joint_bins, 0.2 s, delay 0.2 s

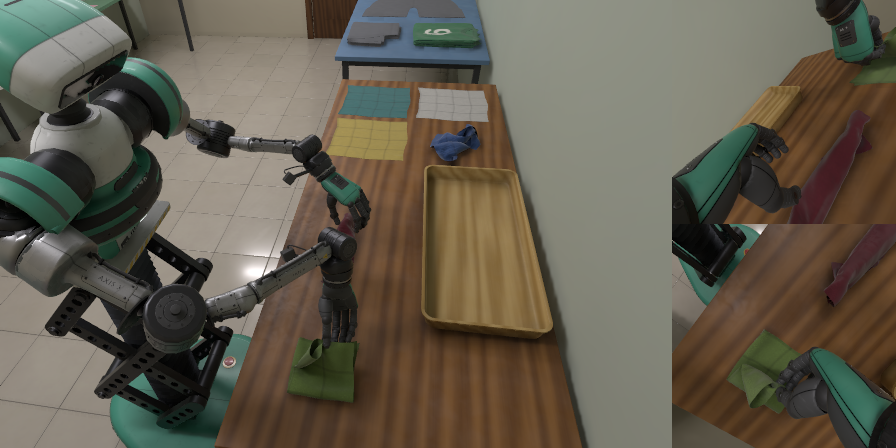R joints 65 15 -73 69 50 -100 -41, 506 -134 861, 1 -81 -58, 0 58 -81, 0, tips 16 47 121, 22 58 125, 4 57 124, -13 53 122, -28 55 109. L joints 14 42 -15 111 45 -60 -1, 503 214 891, 12 -6 -99, -88 45 -14, 50, tips 15 -14 124, 21 -79 125, 4 -79 125, -13 -79 122, -28 -82 109. Torso joints 300. Base. Camera 631 -672 1680, -13 74 -66, 99 15 -3

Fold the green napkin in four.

128 127 127 128 127 128 129 0 128 129 128 128 128 128 128 128 128 128 128 128 128 128 128 127 128 128 128 128 128 128 134 128 128 128 128 128 128 128 128 128 128 128 128 128 128 128 128 128 128 128
